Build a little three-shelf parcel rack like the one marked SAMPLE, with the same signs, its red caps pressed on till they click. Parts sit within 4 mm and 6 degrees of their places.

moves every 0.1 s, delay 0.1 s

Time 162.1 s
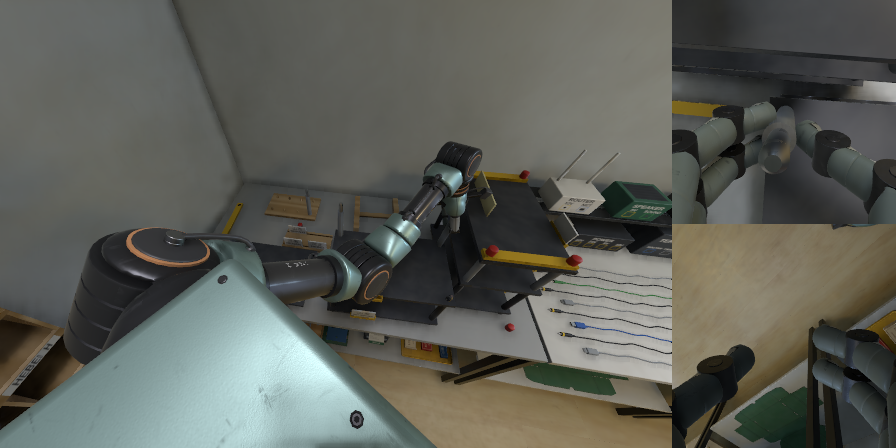C551 R587682216517599498439512578036t500473645i512526647m488526647e535616150 L584630358530595503489506401012t500515645i512486646m488486646e512601305 E540550

Lt500504500i500496500m500496500
L499499500t500511500i500488500m500488500
Li500490500m500490500
Lt500507500
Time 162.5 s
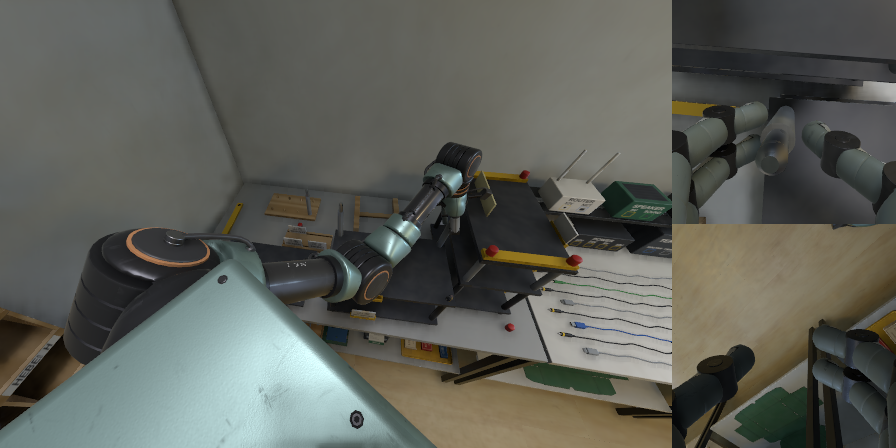C551 R587682216517599498439512578036t500473645i512526647m488526647e534616150 L584631358530595503489506401030t500524645i512477646m488477646e512601305 E540550

Lt500503501
hold
hold
L498497500
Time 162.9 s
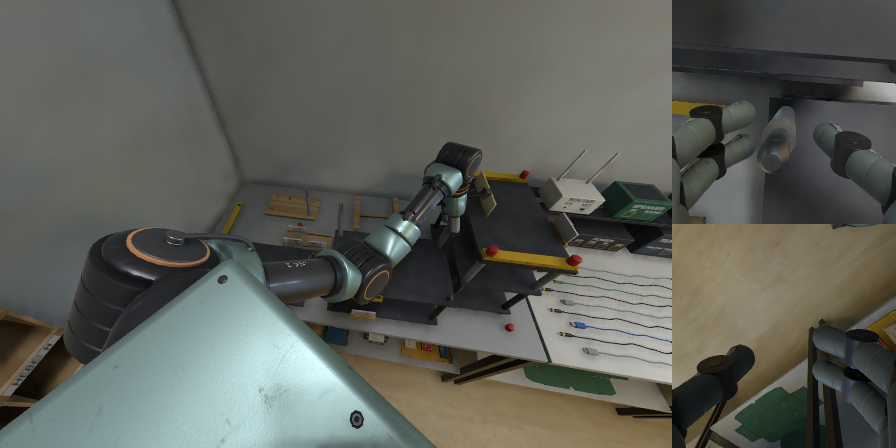C551 R587682216517599498439512578036t500473645i512526647m488526647e535616150 L584631358530595503489506401036t500527645i512475646m488474646e512601305 E540550

L499486500
L499474499
L499463499
L497458502
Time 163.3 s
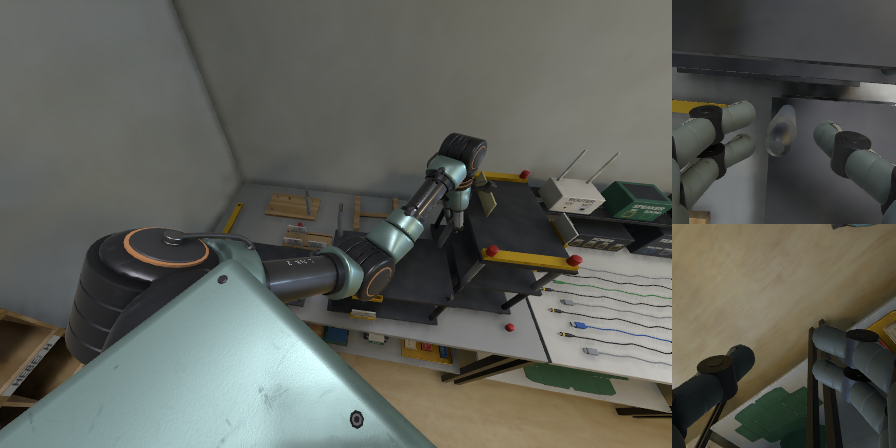C551 R587682216517599498439512578036t500473645i512526647m488526647e535616150 L584622358530595503489506401036t500527646i512475646m488474646e514598306 E540550

L490460514502504500500
L481470528505509501500
L470487540506513503500
L462501546506515504500
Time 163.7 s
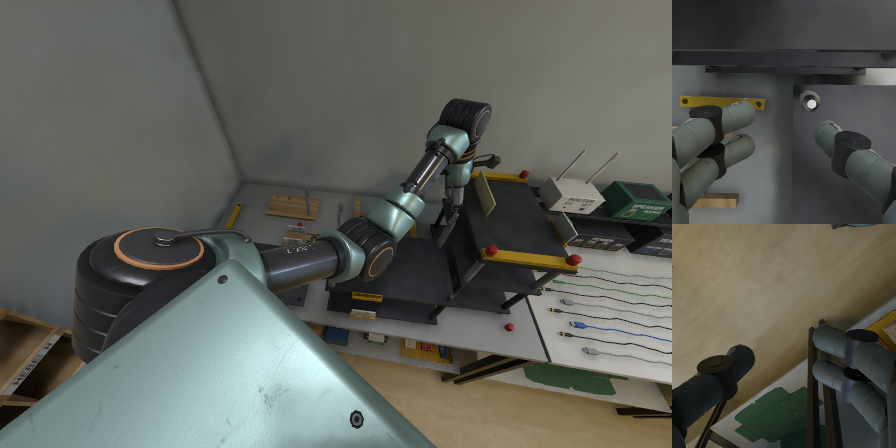C550 R587682216517599498439512578036t500473645i512526647m488526647e534616151 L577609369529596505478512403036t500527646i512475646m488474646e512592316 E540550

L457513544504515506500
L455518541504516507500
L454519537504516507500
L452519534505515506500
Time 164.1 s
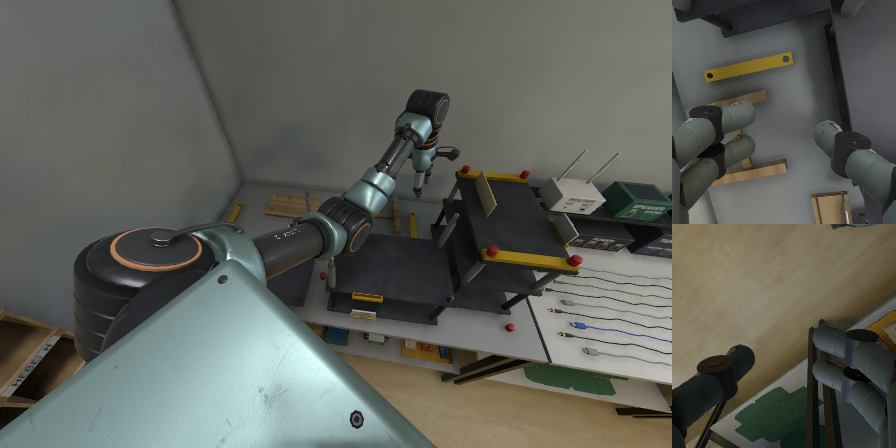C551 R587682215517599498439512578036t500473645i512526647m488526647e535616150 L559616386521598505455514412036t500527646i512475646m488474646e501592326 E540550

L450519533505515506500
L449519531505515506500
L447520531505515506500
L448521528506515506500
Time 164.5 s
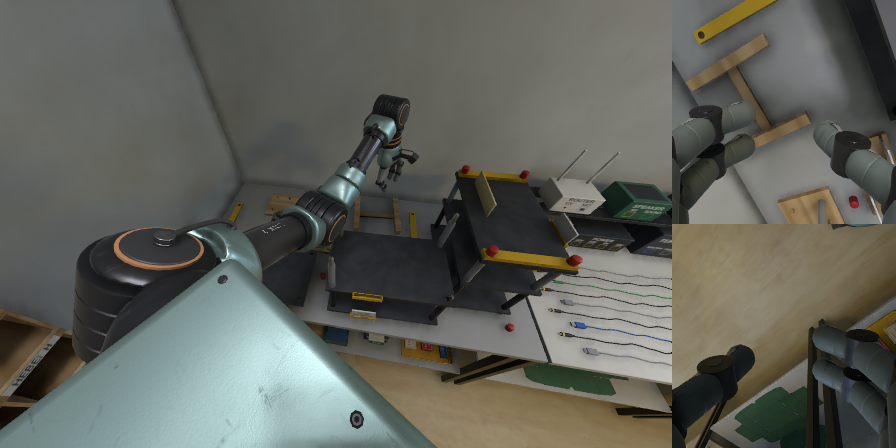C551 R587682216517599498439512578036t500473645i512526647m488526647e535616150 L538625400514599508436515425036t500527646i512475646m488474646e489594333 E540550

L447522527507515506500
L447521526507515505500
L447521525507515506500
L446521524507516506500
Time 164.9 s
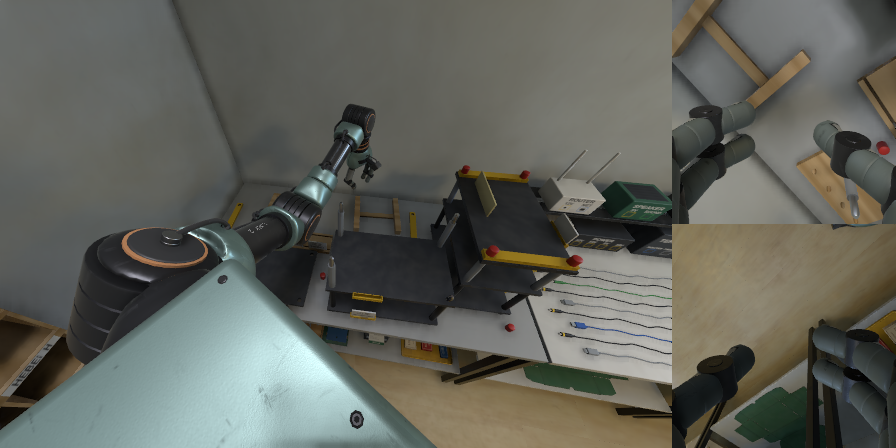C551 R587682216517599498439512578036t500473645i512526647m488526647e535616150 L515634412508599515420515442036t500527646i512475646m488474646e474598335 E540550

L446521523507516506500
L445520523508516506500
L445520521508516507500
L445520520508516507500
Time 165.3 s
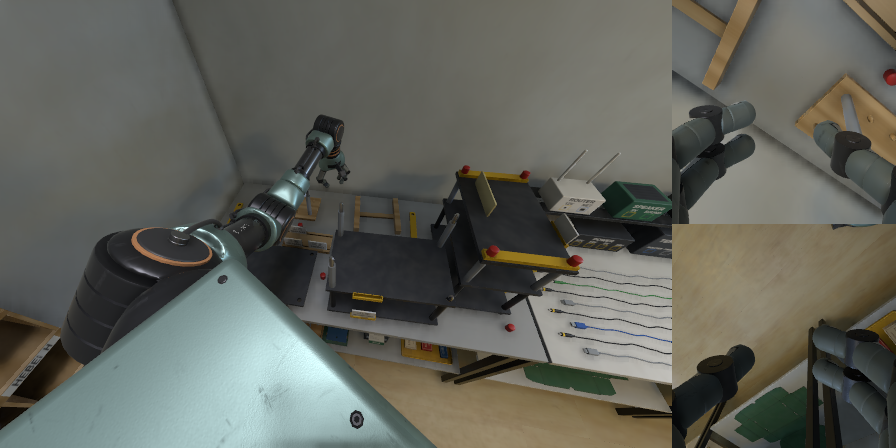C551 R588682216517599498439512578036t500473645i512526647m488526647e535616150 L493644422504597524407512464036t500527646i512475646m488474646e459600336 E540550

L447520519508515507500
L450519517508515506500
L461515512506512505500
L475509507504507503500
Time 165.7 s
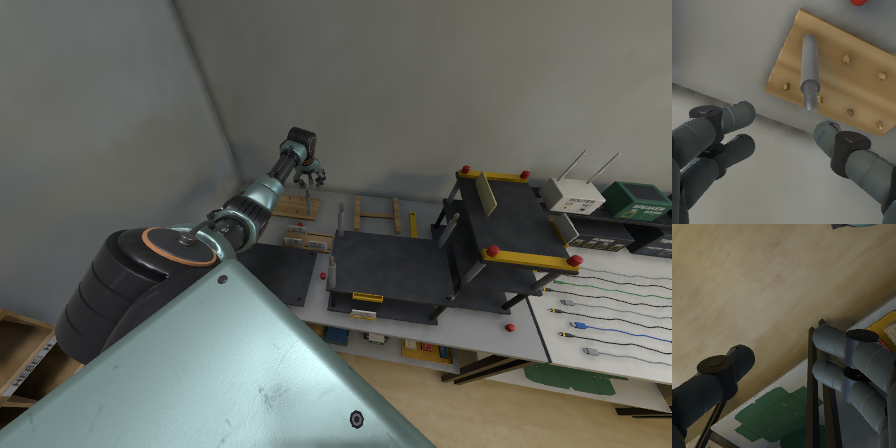C551 R588682216517598498439512578036t500473645i512526647m488526647e535616150 L472652429501594533401506485036t500527646i512475646m488474646e447600334 E540550

L488504503503503501500
hold
hold
hold
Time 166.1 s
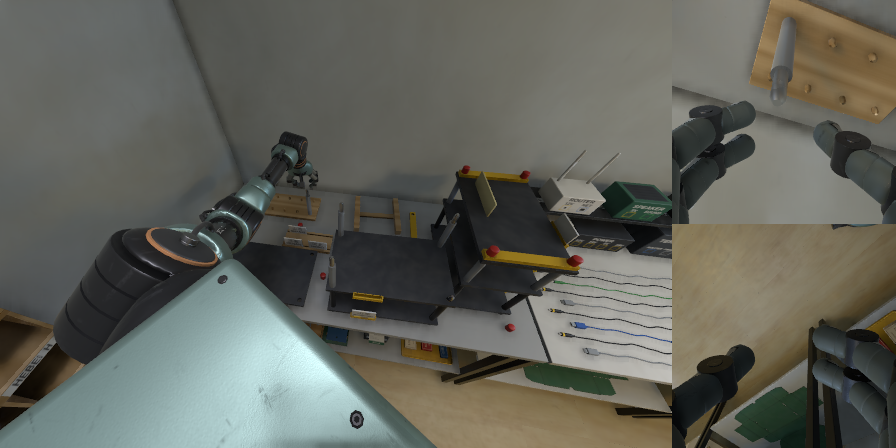C551 R588682216517598498439512578036t500473645i512526647m488526647e535616150 L469653431501594535401506488036t500527646i512475646m488474646e445600334 E540550

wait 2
L501499498
hold
L501499498
hold
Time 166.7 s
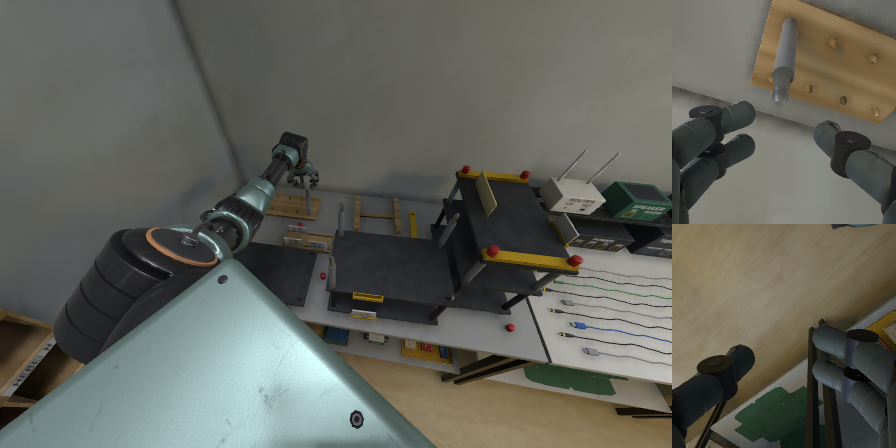C551 R588682216517598498439512578036t500473645i512526647m488526647e535616150 L470653430501594535401506488036t500527646i512475646m488474646e445600334 E540550

hold
hold
L500508499499501501500
L501517499
L501523499
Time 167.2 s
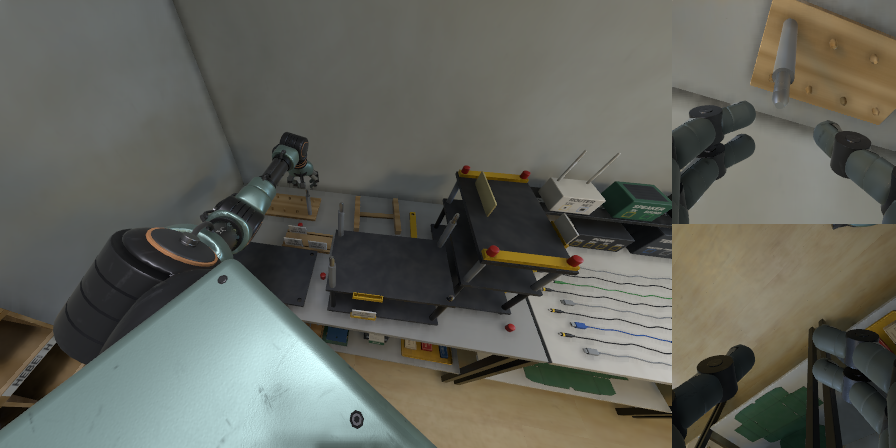C551 R588682216517598498439512578036t500473645i512526647m488526647e535616150 L470656430501594534401505489036t500527646i512475646m488474646e447601334 E540550

L501525499
L500526499
L500525499
L500521498
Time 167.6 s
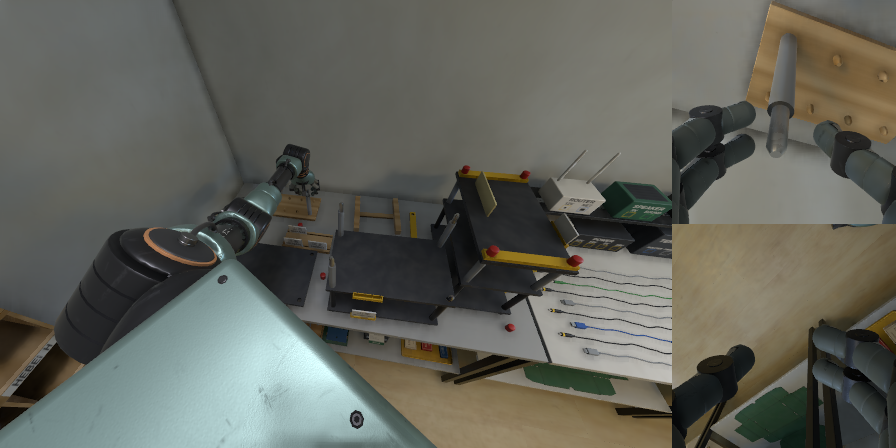C551 R588682216517598498439512578036t500473645i512526647m488526647e535616150 L470667430501594534401505489036t500527646i512475646m488474646e451602334 E540550

L500516499
L499509499
hold
hold
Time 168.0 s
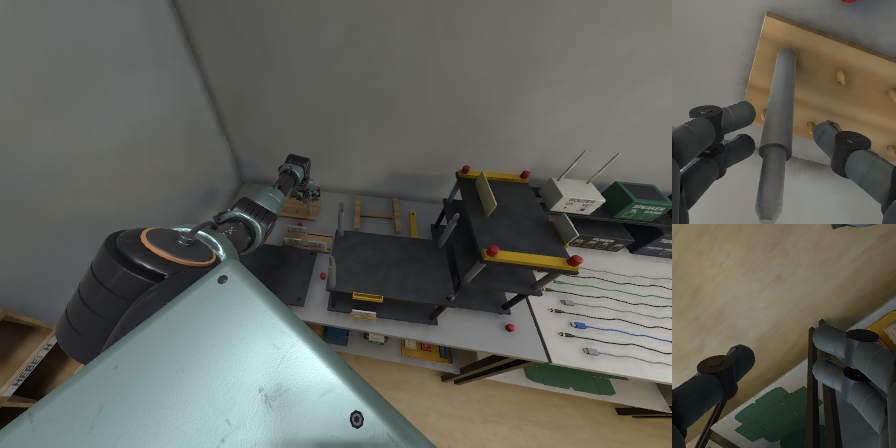C551 R588682216517598498439512578036t500473645i512526647m488526647e535616150 L470673431501594534401505489036t500527646i512475646m488474646e453601334 E540550

L500498498t500496500i500503500m500504500
Lt500488500i500511500m500512500
Lt500488500
Lt500498500i500501500m500501500
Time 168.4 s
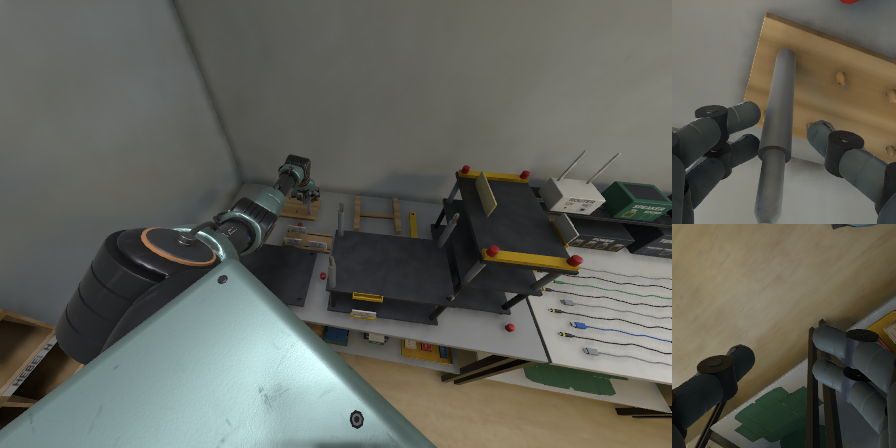C551 R588682216517598498439512578036t500473645i512526647m488526647e535616150 L470673430501594534401505489019t500518646i512482646m488482647e453602334 E540550

Lt500489496i500508498m500508497
Lt500497500i500503500m500503500
Lt500491497i500506498m500507498
Lt500479489i500516493m500517493
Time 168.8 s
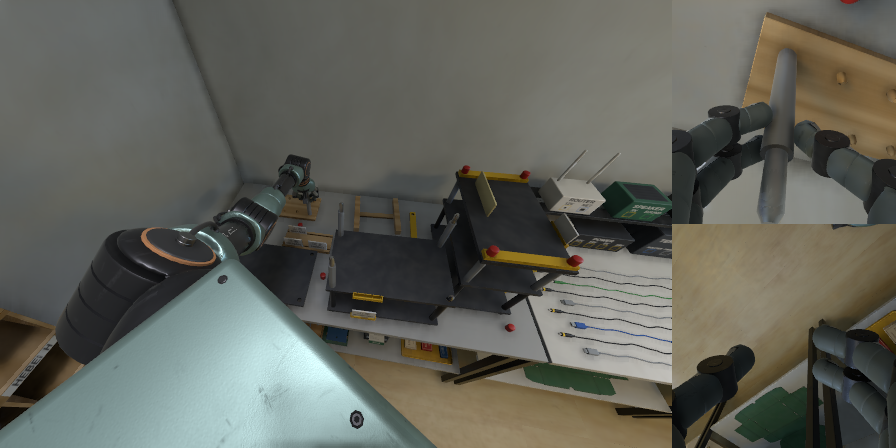C551 R588682216517598498439512578036t500473645i512526647m488526647e535616150 L470673430501594534401505489012t500514645i512485646m488485646e453602334 E540550

Lt500468479i500525487m500526487
Lt500473483i500522489m500522489
Lt500475485i500522490m500521490
Lt500476487i500521491m500520491
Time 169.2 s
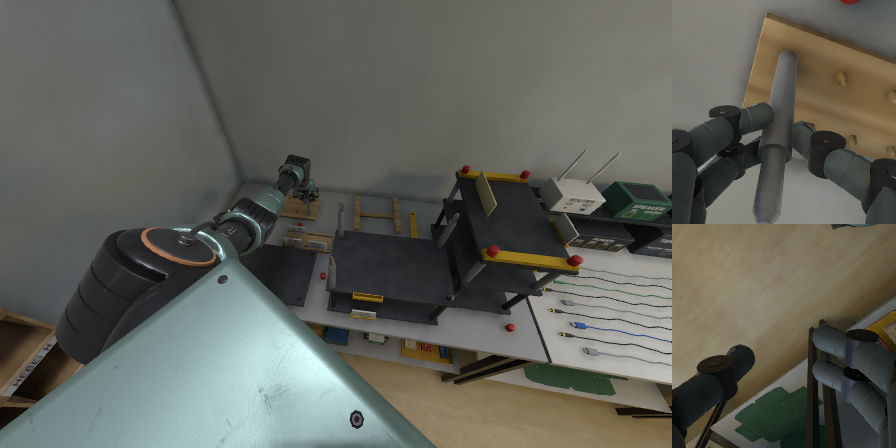C551 R588682216517598498439512578036t500473645i512526647m488526647e535616150 L470673430501594534401505489007t500511643i512486645m488487645e453602334 E540550

hold
Lt500477487
Li500520491m500519491
Lt500478488i500519492m500518492
L499497500
hold
Lt500479489
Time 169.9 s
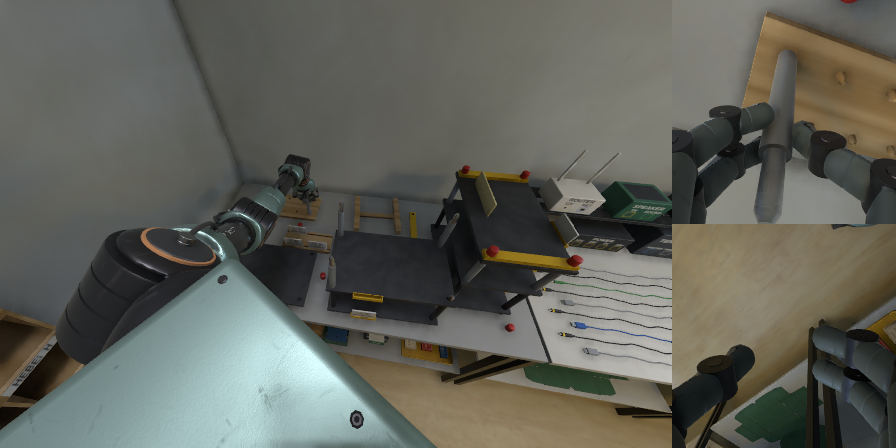C551 R588682216517598498439512578036t500473645i512526647m488526647e535616150 L470673431501594534401505489008t500512643i512486645m488487645e453601334 E540550

hold
Li500518492m500517492
L500492499
L500481499
L503470497500501500500
L509464494499503500500
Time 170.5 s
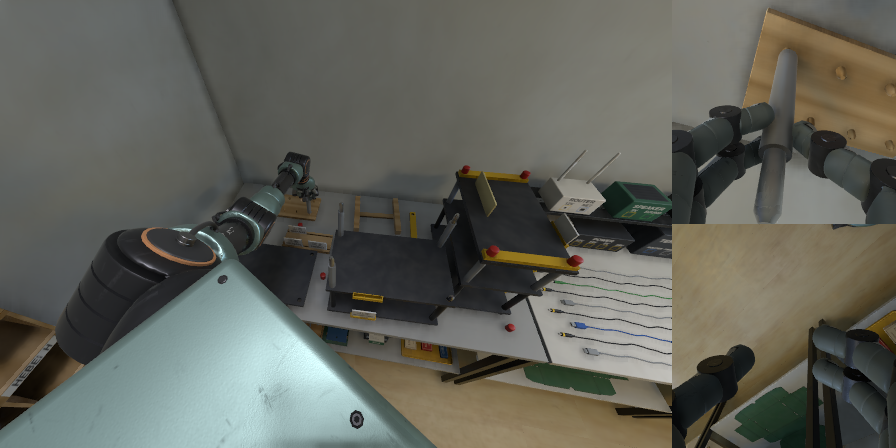C551 R588682216517598498439512578036t500473645i512526647m488526647e535616150 L470668431501594534401505489008t500511644i512486645m488487645e450602334 E540550

L521463489499506500500
L536466483498510501500t500480490i500517493
L547470479497513501500
L552469478497514500500
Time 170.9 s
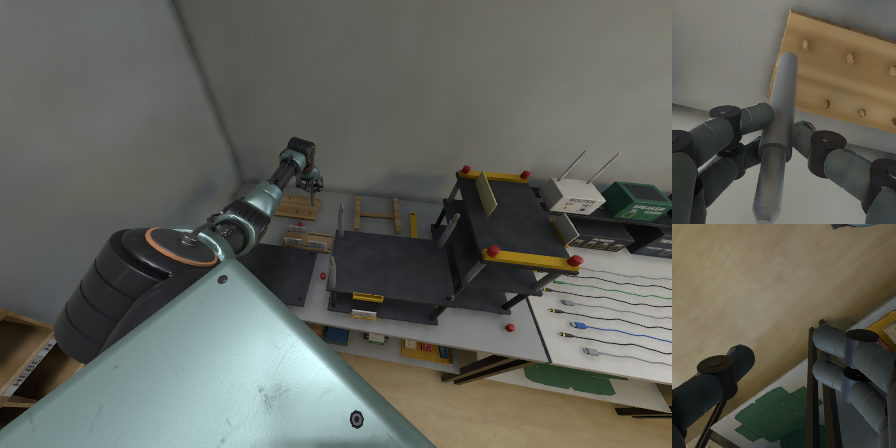C551 R588682216517598498439512578036t500473645i512526647m488526647e535616150 L481654426504595532400504500008t500512644i512486645m488487645e452603333 E540550

L551470477497514500500
L549470477497513501500
L548471477497513501500
L549471478497514500500
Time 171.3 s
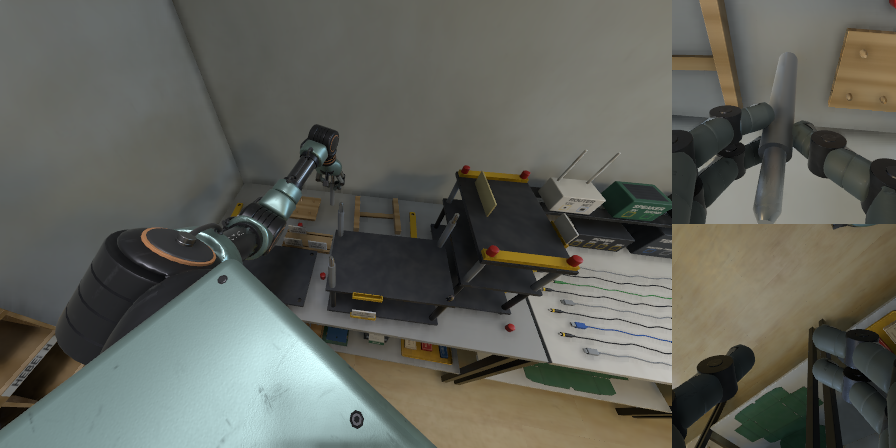C551 R588682216517598498439512578036t500473645i512526647m488526647e535616150 L502642417509596527402504519008t500512644i512486645m488488645e462604332 E540550

L550470477497514500500t500481490m500516493
L550470478498514501500
L547472478498513501500
L545473479497512500500i500516493
